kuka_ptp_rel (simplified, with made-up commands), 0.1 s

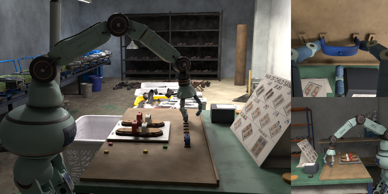R joints -15 50 73 -6 42 -42, 634 164 910, 18 0 -98, 48 88 9, 70, tips 0 -46 146, 40 25 146, -31 18 145. Torso joints 309. Base. Camera 593 -1249 1299, -12 97 -21, 99 12 -1

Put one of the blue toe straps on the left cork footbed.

PTP_REL {A1 -0.02, A2 -1.24, A3 -0.04, A4 0.12, A5 1.28, A6 -0.15}
GRIP(55.4)
SET_index({index_x 0.3, index_y -1.1, index_z -0.2})
